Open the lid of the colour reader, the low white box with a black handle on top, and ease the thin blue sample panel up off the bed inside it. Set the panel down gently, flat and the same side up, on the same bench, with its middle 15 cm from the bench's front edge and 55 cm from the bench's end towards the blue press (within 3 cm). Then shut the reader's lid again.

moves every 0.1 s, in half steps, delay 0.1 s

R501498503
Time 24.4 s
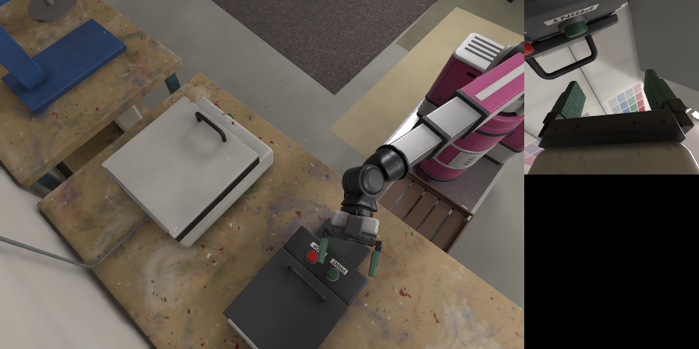C564 R535679279471517406594486469094e568676340

R498498508502500501500
R490496517504500505496
R480494535510500510500
R468492553517500514495
R457490572521498519500
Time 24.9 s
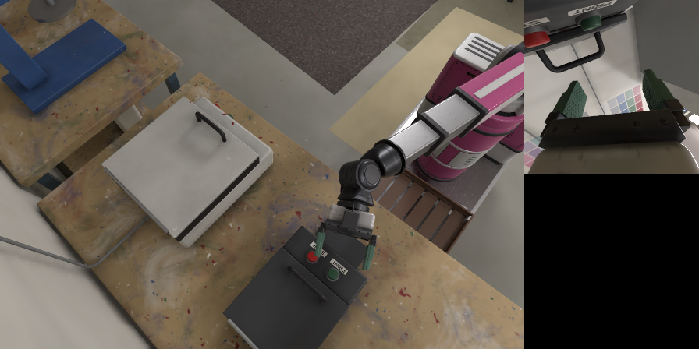C564 R532679283471520407595492468085e567675343

R449488581527496522496
R445488588530496524500
R444488590530496524495
R444488590530496524500
R444488590530494524496
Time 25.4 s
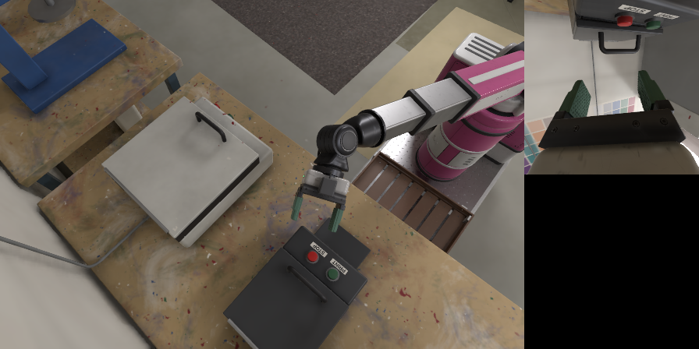C564 R518676305468536413594520473076e556666358

R444488590531492522500
R444486590529492521496
R444488590529492521500
R446490591530490520495
R446488591533488519500
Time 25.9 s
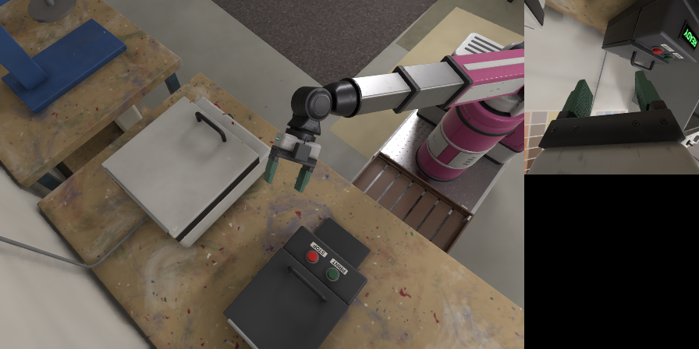C564 R503673327465552422589544489063e543657374

R444486590533488519496
R444488590531488518500
R444488590530486517496
R446488591531484518500
R445488593532484516495
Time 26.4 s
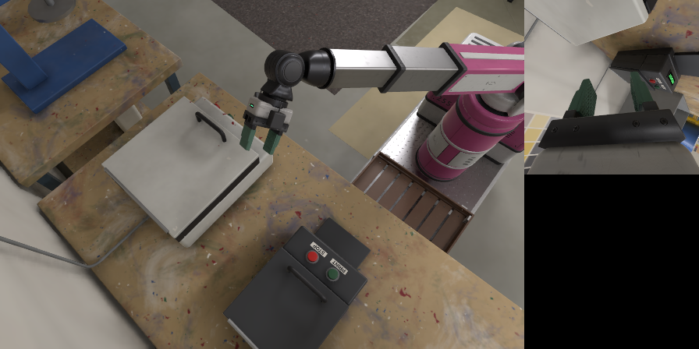C564 R488670350463566434580559514055e530648389

R446488591532484513500
R446486591532484513496
R446486591532482513500
R446488591532480513496
R448490588529482510500
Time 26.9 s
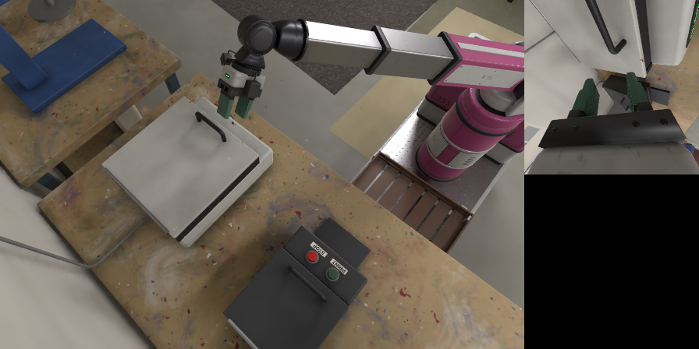C564 R474667373463578449567560543042e516639403

R454490577526484508500
R464492560519488506500
R477494540513492505500
R489496524508496502500
hold
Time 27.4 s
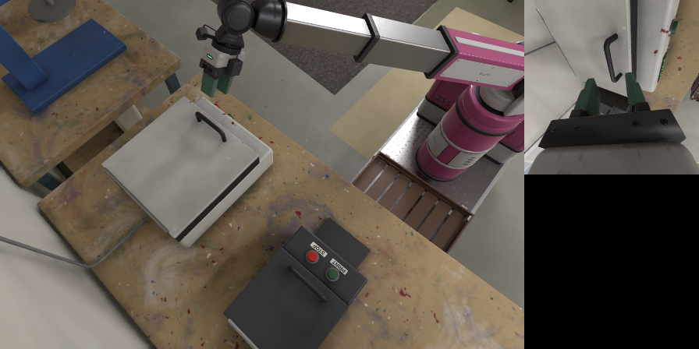C564 R464665389463583459557555561042e505634413

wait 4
R500500504
hold
hold
hold
R499508493502502504500
R499518481506506506500
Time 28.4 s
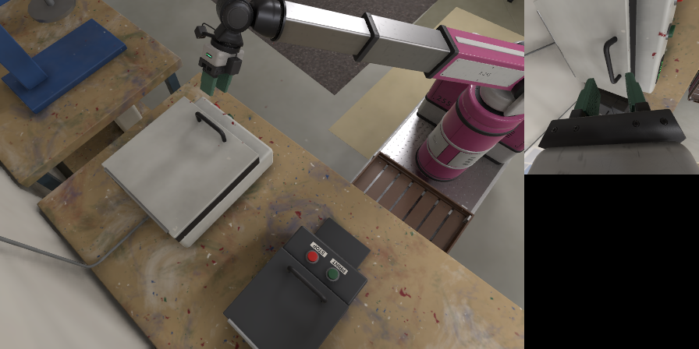C564 R464665389463584460557555562042e504634413

R501536462510512510500
R500550447513514514500
R496556442513514514500
R490550453512512511500
R485544471508508507500
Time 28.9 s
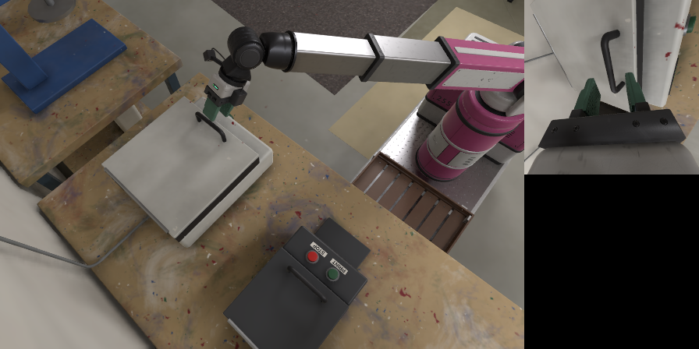C564 R463676377451583473557554561042e509643399

R482536483
R485526494
R490516497
R496508500
hold
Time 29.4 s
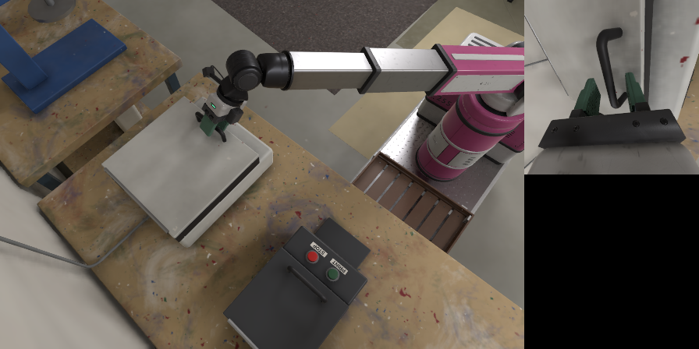C564 R460684373449582476558554561042e508651392

hold
R500498504499500502460
R500498504499500502460
R501498503500500500460
R501498503500500500485
hold
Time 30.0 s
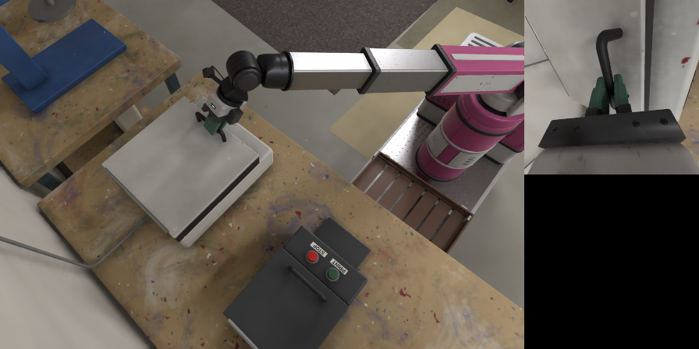C564 R460684373448582476558555560012e508652392

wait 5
R499488502
R497474498503498499500
R492448493504498498500
R486428488
R477412480501498498500
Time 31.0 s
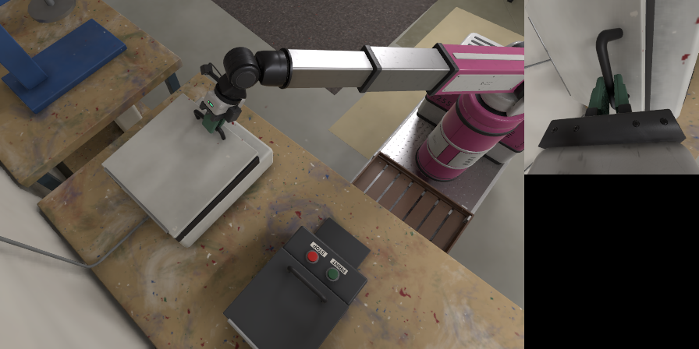C564 R459679372450583478559552561012e506647390

R470402472504498498500
R462400465504498498500
R456404459502496497500
R452412452502496497500
R446418446502496497500
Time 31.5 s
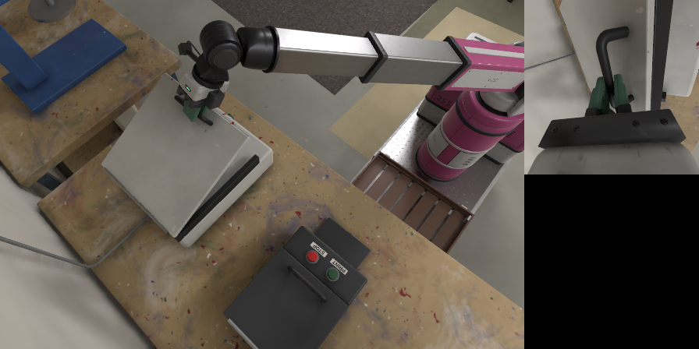C564 R452656365453586482562547563011e497623382

R441426441502496497500
R436432438503496495500
R432440434506496494500
R429448430507496492500
R428458429508496491500
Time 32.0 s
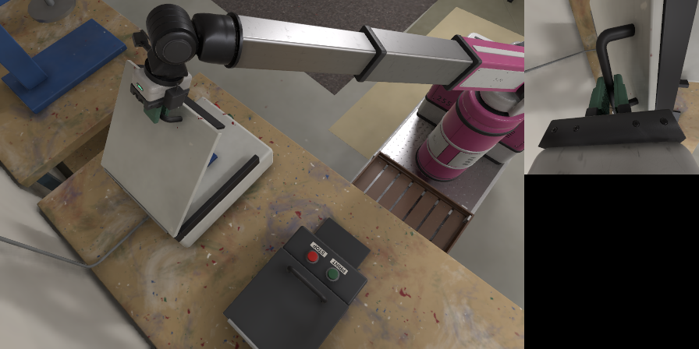C564 R438636351458590487564540566012e480603366

R429468430508496491500
R432476434508496491500
R438484439508496491500
R446492449508496491500
R458496460507496492500
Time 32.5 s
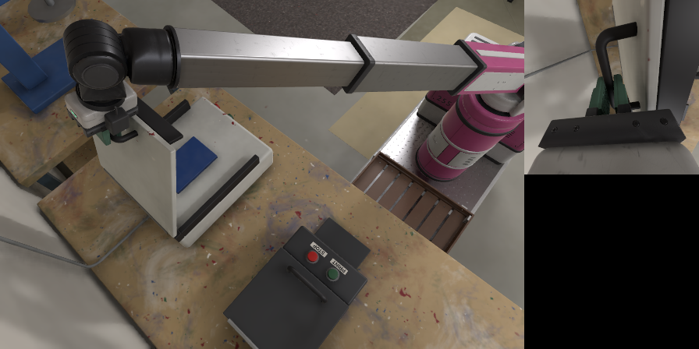C564 R422627333466594496567527569011e459592345

R472500473506496494500
R482500483502496497519
R491502492
R497502498
hold
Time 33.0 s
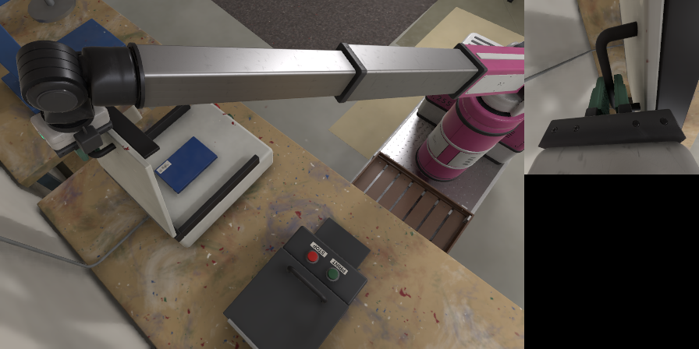C564 R415626326471596501568520570023e450590336

hold
R500498504
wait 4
R500498504
hold
hold
R500498504
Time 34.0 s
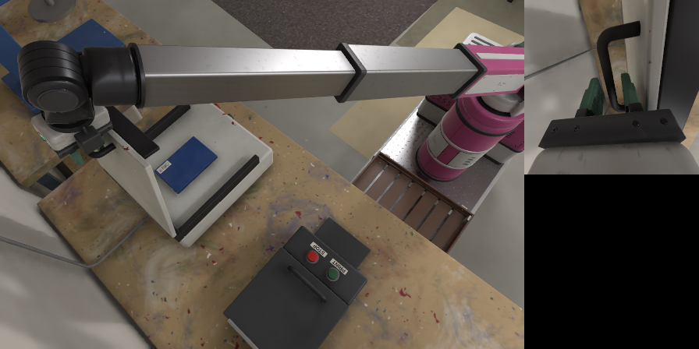C564 R415626326471596499567521571031e450590337

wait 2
R502488504
R507474504
R518452505
R526436508
R538432522496500500500
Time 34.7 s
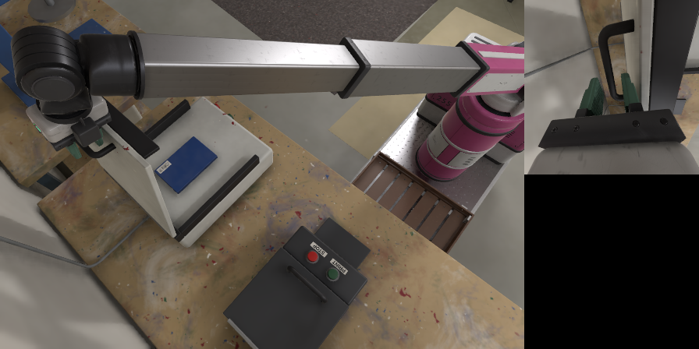C564 R418620327471596499567521571031e452585337

R550440538492498502496
R562460556487498502500
R571480566485498503492
R571500570484496505500
R565518564484496505494
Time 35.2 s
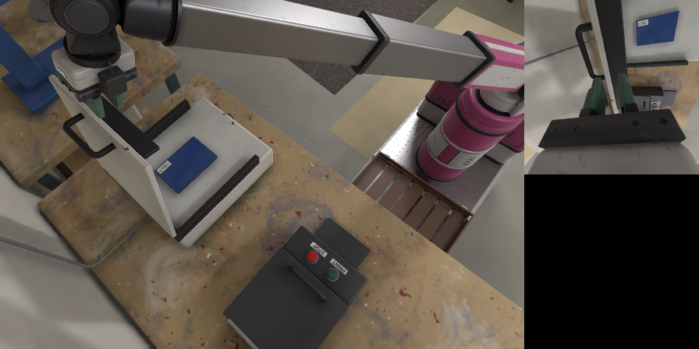C564 R433609338469595490566529570023e465575350

R551544552484498505500
R539568541485498503493
R526590531485498503500
R519602523485496503497
R514606515487496502500
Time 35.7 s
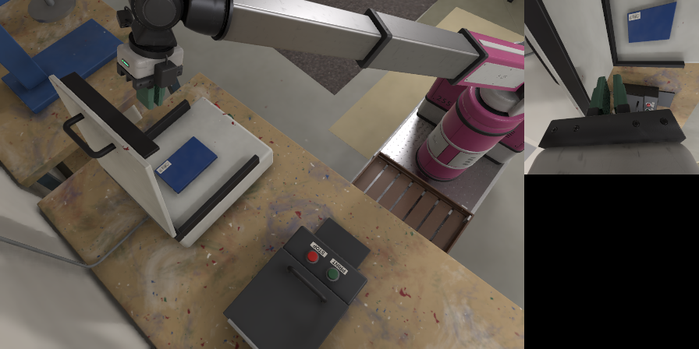C564 R443625349467591476563541566003e480590369

R506606513489498503495
R493604508489498503500
R478602502492498502500
R462598494495500502500
R451596488496500500500
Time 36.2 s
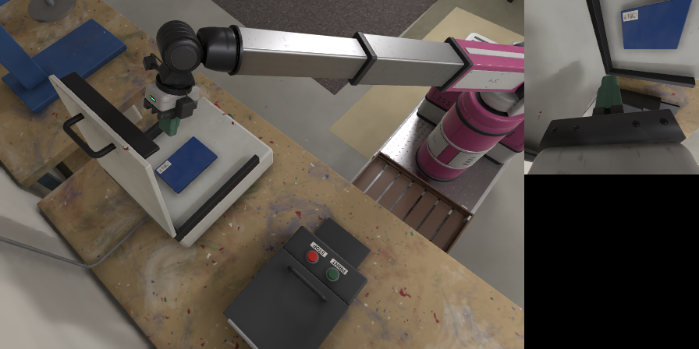C564 R442653350465588467560548564000e481617375

R447594488
R447594488497500501500
R452586487
R460572489
R470550492497500501500
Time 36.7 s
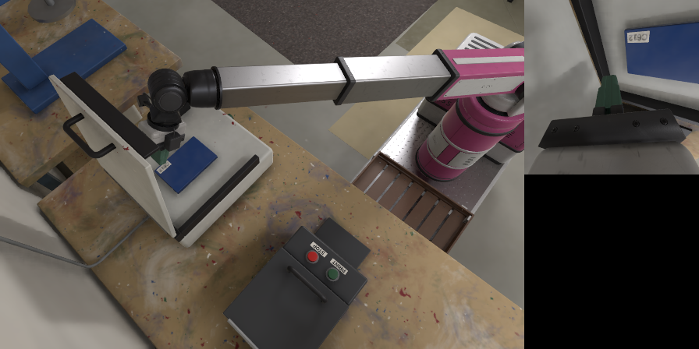C564 R429677346465587465560549563000e469640372

R480532498
R492514502
hold
R501498503
hold
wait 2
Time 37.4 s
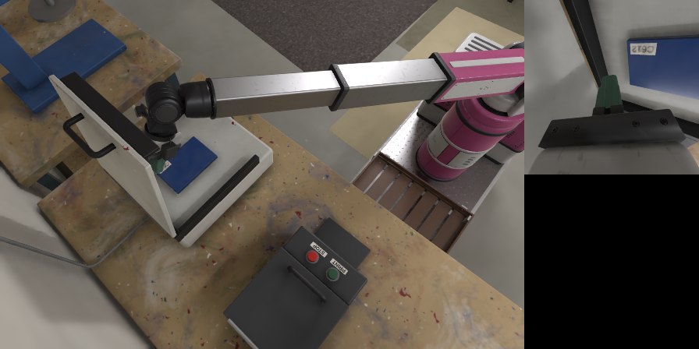C564 R425683345465586464560550562000e465648371

R494510499
R485526494500498500500
R475548488
R471562486
R479562493
R495550502
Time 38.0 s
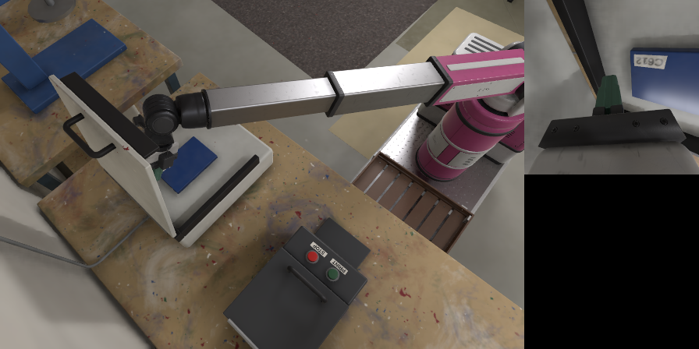C564 R421692342465587464560550563000e460656368

R513534514
R527518525
R546504536
R561500539
R572500543
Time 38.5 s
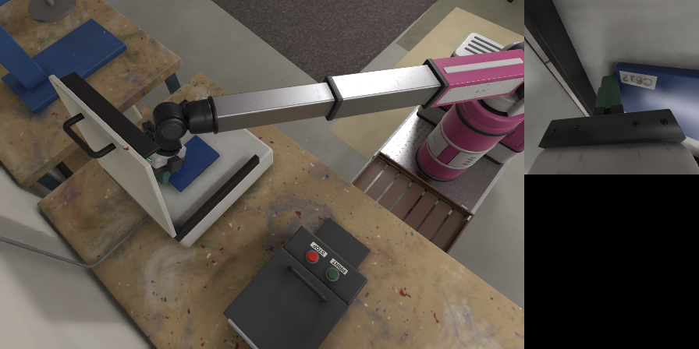C564 R425700346465586464560550563000e465663372

R577500543
R578500544
R576500545
R574500544
R569500541
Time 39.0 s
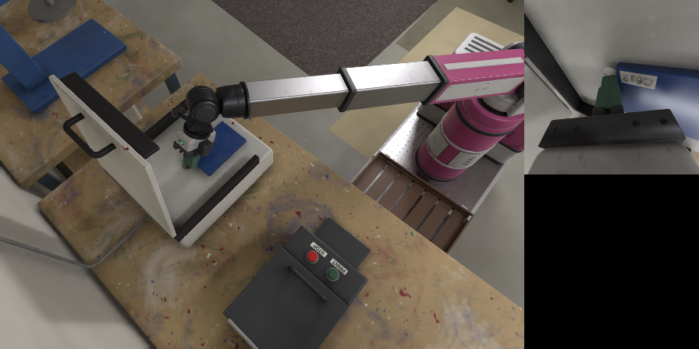C564 R444700357465586464560550563000e484664382

R560500536
R549500530
R535500520
R520500514
R508500507
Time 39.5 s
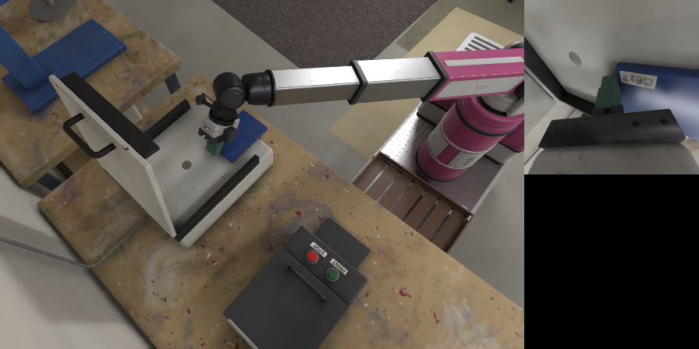C564 R458700365465586464559550563000e498664390

hold
hold
hold
R497490501497498501500
R496476500495494502514
R498460503489490503506
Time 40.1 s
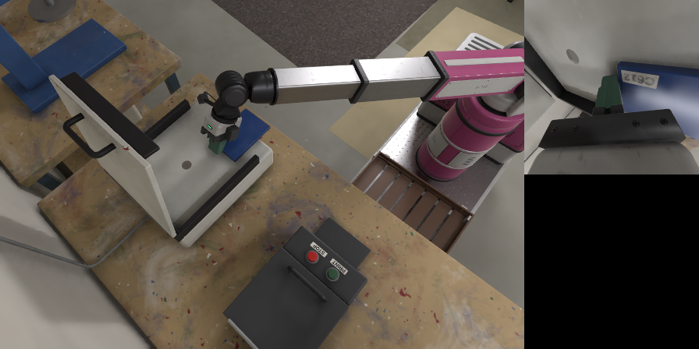C564 R459699366465586462559551563000e499664391

R505454512483486506509
R515458527477484508500
R525468542473480510514
R534478554471478511500
R539484561471478511507
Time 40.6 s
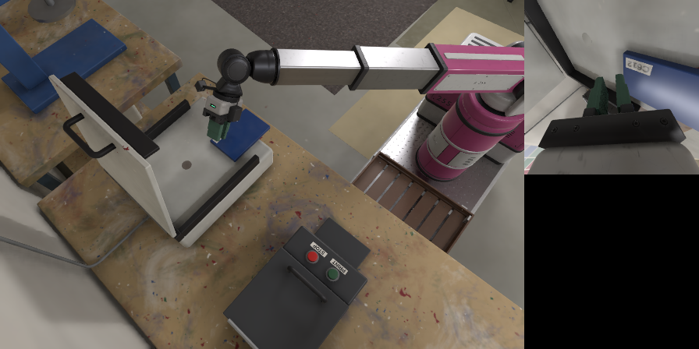C564 R463690372467575443546566560016e501659402

R540488567472478509500
R540490567472478509507
R540492564472478509500
R539496561472478509503
R534502558472478509500
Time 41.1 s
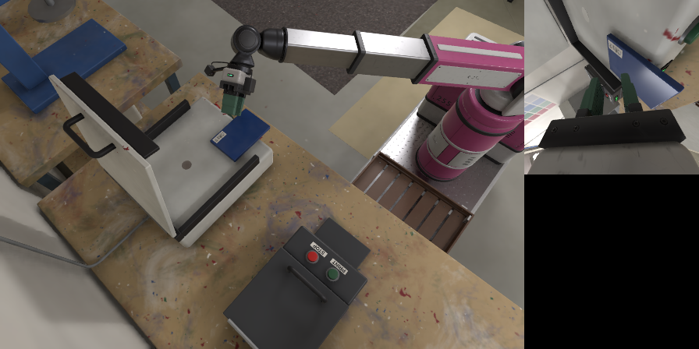C564 R473687388476555420529583548033e508666427

R528508553471478511500
R521516544471478511500
R516522541472478509500
R515524538472478509500
R515526538472478509500
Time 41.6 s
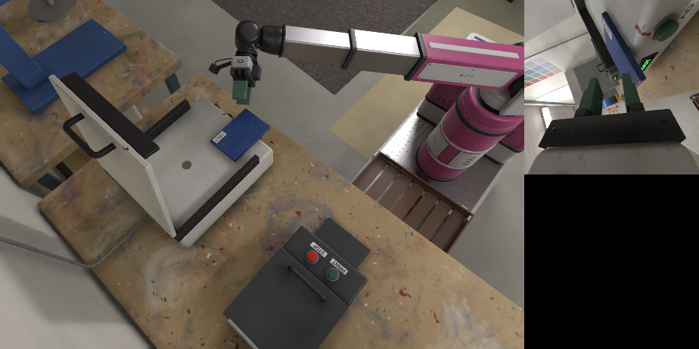C564 R479690400490530405513595529033e509679445

R514528531472478509500
R513530526473478510500
R510530515476480509500
R506530506477482508500
R504524500484488505500
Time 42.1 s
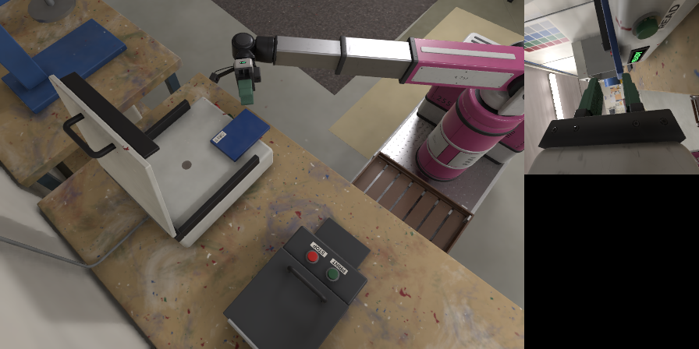C564 R482698406507506400502600506033e504696454

R503516499491492504500
hold
R499502502
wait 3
R501500503498500499500
hold
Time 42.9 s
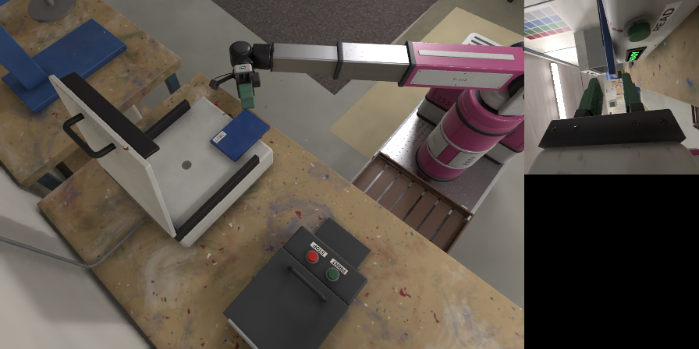C564 R482701405511501401499600500033e502703453

R500500500
hold
R499500502
hold
R501500503
R501500494
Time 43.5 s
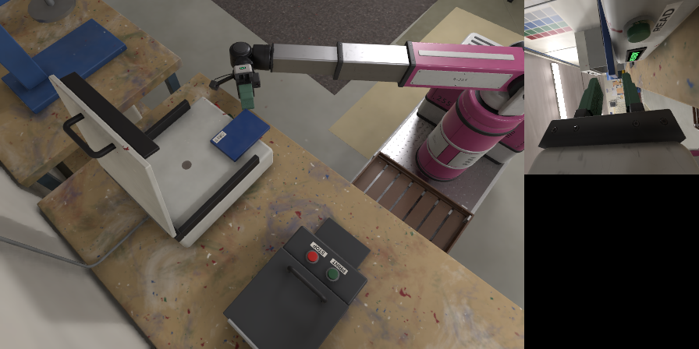C564 R482701405511500401500600500033e501703453

R503500483
R503500467
R503500458
R503500458
R504500465
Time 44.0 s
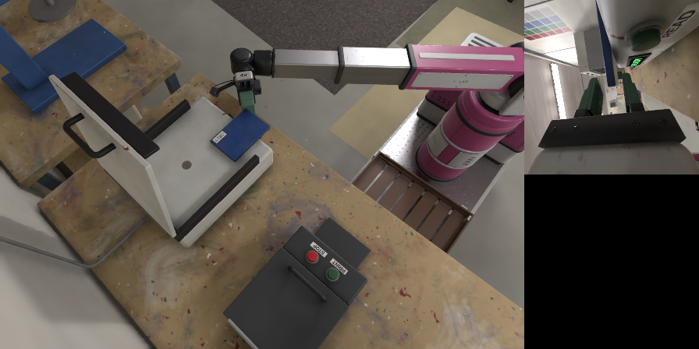C564 R483701397511500401500600500033e502703447

R504500477
R502498488
R500498496
hold
R499500502500500500467
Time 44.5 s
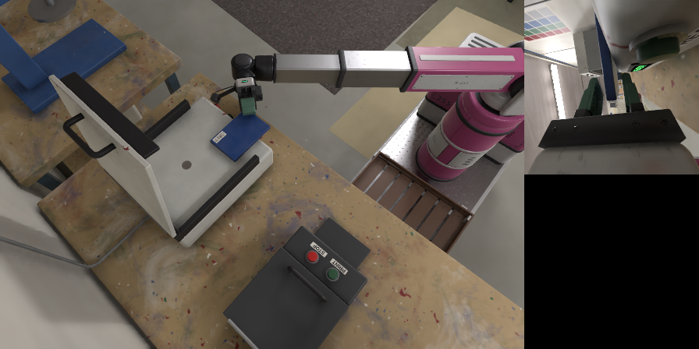C564 R484701392511500401500600500033e503703442

hold
hold
hold
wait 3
R501492503
R502484504
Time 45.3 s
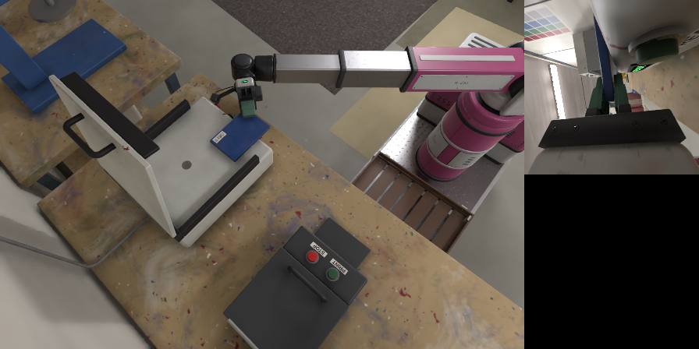C564 R484701392511500401500600500012e503703442

R506470501
R512456495
R524448486
R537450475
R553462463
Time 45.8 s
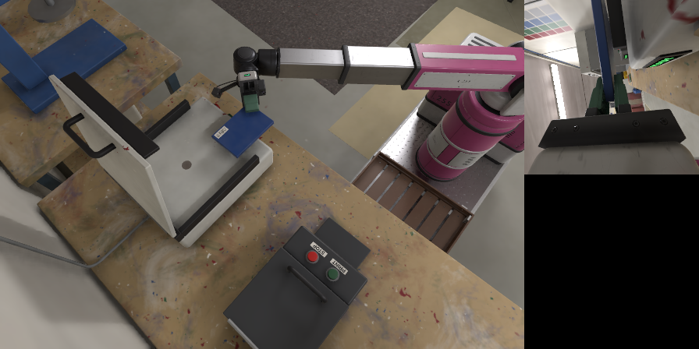C564 R488692390511500401500600500012e506696440

R568474453
R576488447
R581496442
R582502445
R583506451
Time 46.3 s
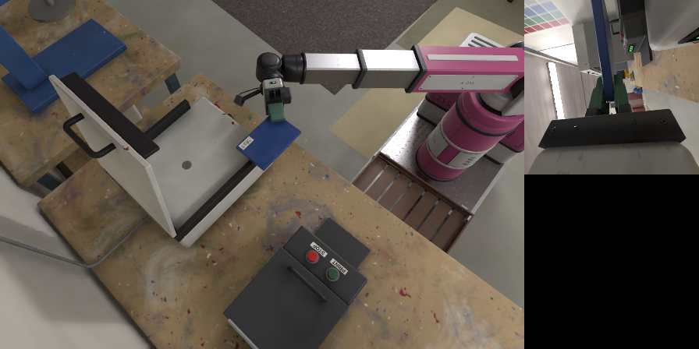C564 R507687376511500401500600500012e523691429

R582518469
R580532485
R578550505
R572562518
R562570524
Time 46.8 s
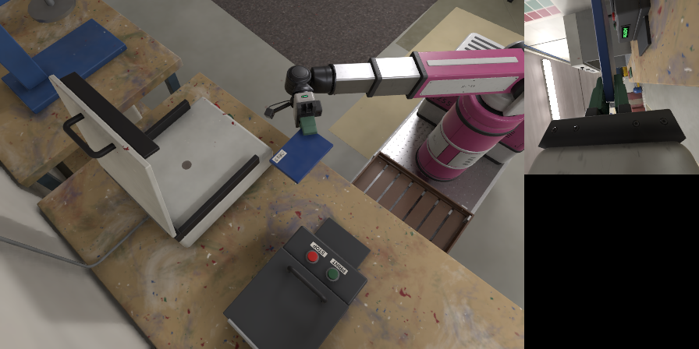C564 R528696371511500401500600500012e545697423

R552574522
R534574517
R521570512
R507552508
R502532505
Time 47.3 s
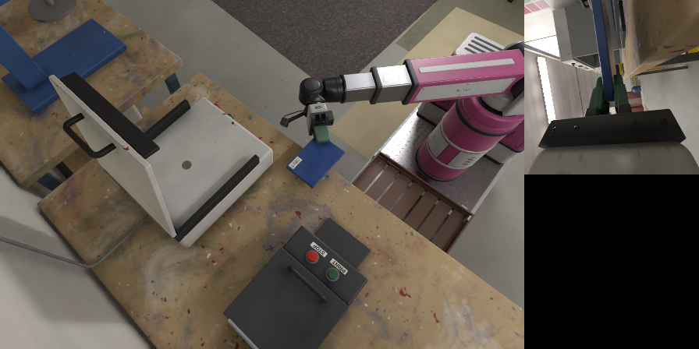C564 R538715375511500401500600500012e556714427

R500516504
hold
hold
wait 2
R499502502
R499510502
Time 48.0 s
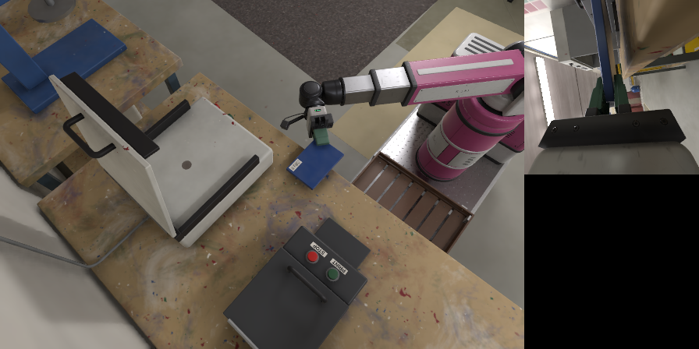C564 R538718376511500401500600500012e557718427

R499518502
R501522503
R501520503
R501514503
R499508502
